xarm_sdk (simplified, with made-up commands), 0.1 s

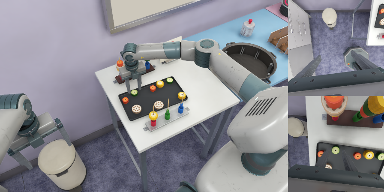R 739 -79 47, 0 0 -100, -22 -97 0, 50. L 496 416 295, 0 0 -100, 0 -100 0, 128. Base. Camera 20 338 1014, 52 -35 -78, -59 -81 -3
right.set_servo_cartesian([739.5, -79.3, 46.8, 180.0, 0.0, -12.9])
right.set_gripper_position(333)
left.set_servo_cartesian([495.9, 415.7, 294.8, 179.9, 0.1, 0.0])
left.set_gripper_position(850)
base.move(0.0, 0.0, 0.0)

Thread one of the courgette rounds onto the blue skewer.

right.set_servo_cartesian([739.1, -79.9, 22.8, 180.0, 0.0, -12.8])
left.set_servo_cartesian([496.1, 415.7, 294.6, 180.0, 0.1, 0.0])
